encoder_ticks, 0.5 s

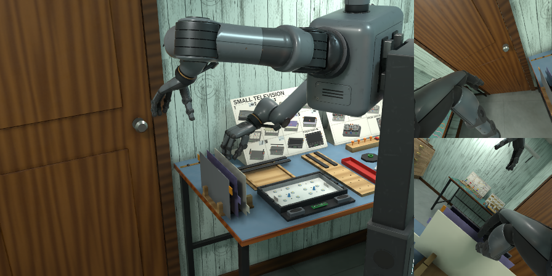R joints 37 55 -84 96 30 4 20, 506 -66 189, 18 31 -93, 41 84 36, 9, tips 17 34 123, 25 60 124, 6 59 125, -13 40 67. L joints 84 86 -88 118 -116 54 -117, 529 199 437, 0 1 -100, -100 0 0, 96, tips 17 13 122, 29 -106 123, 6 -107 125, -18 -107 121. Torso joints 900. Base. Camera -432 1310 968, 56 -73 -39, -81 -59 -5
2472,2671,1096,3142,2395,2091,2276,9,17,34,123,25,60,124,6,59,125,-13,40,67,3005,3022,1052,3388,732,2662,712,96,17,13,122,29,-106,123,6,-107,125,-18,-107,121,900,0,0,2048

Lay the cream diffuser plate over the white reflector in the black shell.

2462,2629,1090,3074,2392,2132,2255,9,17,34,123,24,60,124,6,59,124,-13,40,67,3005,3022,1053,3389,732,2662,713,96,17,13,122,29,-106,123,6,-107,125,-18,-107,121,900,0,0,2048
